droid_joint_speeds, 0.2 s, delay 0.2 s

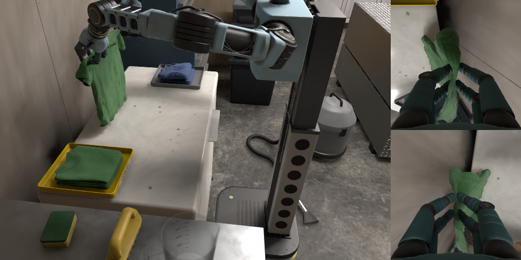R joints 119 32 -121 73 -61 46 26, 680 -147 336, 51 34 -79, -84 1 -55, 0, tips 18 -6 133, 19 9 133, -19 6 133, -19 -10 133. L joints 114 38 -114 72 -66 50 23, 680 176 334, 51 -35 -79, 84 0 54, 0, tips 19 9 132, 19 -7 132, -19 -11 130, -19 3 131. Torso joints 786. Base. Camera 193 1132 764, 10 -80 -59, -99 -13 1

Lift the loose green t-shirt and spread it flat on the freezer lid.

[0.02, 0.10, -0.08, 0.23, -0.12, -0.13, 0.13, 1.00, 0.000, 0.000, 0.000, 0.000, 0.000, 0.000, 0.000, 0.000, 0.000, 0.000, 0.000, 0.000, 0.04, 0.10, -0.13, 0.27, -0.20, -0.15, 0.23, 1.00, 0.000, 0.000, 0.000, 0.000, 0.000, 0.000, 0.000, 0.000, 0.000, 0.000, 0.000, 0.000, 0.000, 0.000, 0.000, 0.00]
